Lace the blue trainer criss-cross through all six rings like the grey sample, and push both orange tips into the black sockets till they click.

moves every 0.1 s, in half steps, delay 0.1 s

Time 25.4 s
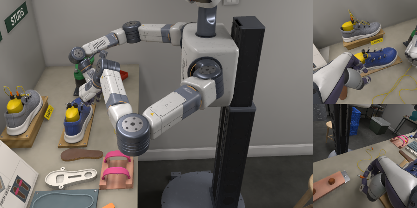C533 R434701590525595518557500418000t518536606i519553607m506544565r490542558l478541553e468645648 L433673528511590542599485507004t515467624i516440625m506456574r490460566l478461560e481642432

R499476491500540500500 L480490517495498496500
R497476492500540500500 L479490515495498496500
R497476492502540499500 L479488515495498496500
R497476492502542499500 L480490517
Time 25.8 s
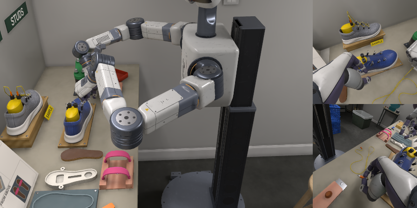C533 R433696588529595510532501405000t518536606i519553607m506544565r490542558l478541553e471643654 L429671531513591539598483509004t515467624i516440625m506456574r490460566l478461560e476640437

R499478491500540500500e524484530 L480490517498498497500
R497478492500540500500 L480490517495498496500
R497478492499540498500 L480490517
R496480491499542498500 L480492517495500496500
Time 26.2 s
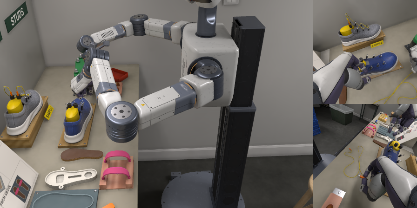C533 R433691586532595502503501400000t518536606i519553607m506544565r490542558l478541553e476640660 L425669534515592537597480511004t515467624i516440625m506456574r490460566l478461560e472638443

R493480490500540500500 L477492516495498496500
R493482490500540500500 L477492516495498496500
R490484490500540500500 L477494516496498498500
R490486490497540500500e521486519 L480498517496498498500
